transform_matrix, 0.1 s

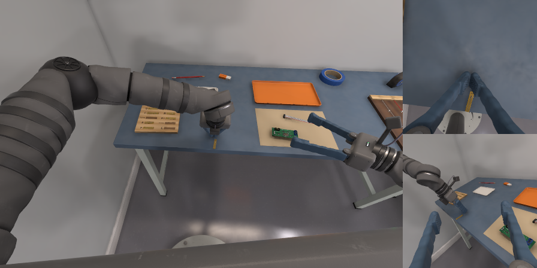R 393 -332 187, 69 70 -18, 69 -71 -14, 124. L 529 -91 15, 32 -5 -95, -15 -99 0, 0. Camera 93 -6 617, 58 -5 -81, -8 -100 0
right matrix: 0.226 0.687 0.690 0.393 0.033 -0.714 0.700 -0.332 0.973 -0.136 -0.184 0.187; gripper: 0.124
left matrix: 0.936 -0.151 0.317 0.529 -0.144 -0.988 -0.047 -0.091 0.321 -0.002 -0.947 0.015; gripper: 0.000

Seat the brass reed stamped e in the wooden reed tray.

right matrix: 0.226 0.687 0.690 0.393 0.033 -0.714 0.700 -0.332 0.974 -0.136 -0.184 0.187
left matrix: 0.937 -0.151 0.316 0.512 -0.144 -0.988 -0.046 -0.086 0.319 -0.002 -0.948 0.014
